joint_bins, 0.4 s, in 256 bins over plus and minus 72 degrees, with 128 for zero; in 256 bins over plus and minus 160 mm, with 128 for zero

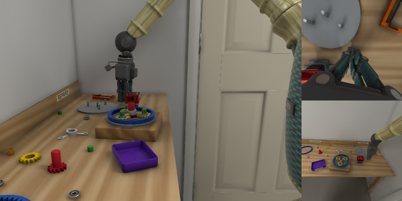R joints 143 26 6 105 -39 -40 26, 733 -364 31, 5 -1 -100, -12 -99 0, 6. Torso joints 496. Camera 392 642 295, 21 -94 -25, -98 -22 0

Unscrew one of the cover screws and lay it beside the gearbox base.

127 128 128 128 128 129 128 0 128
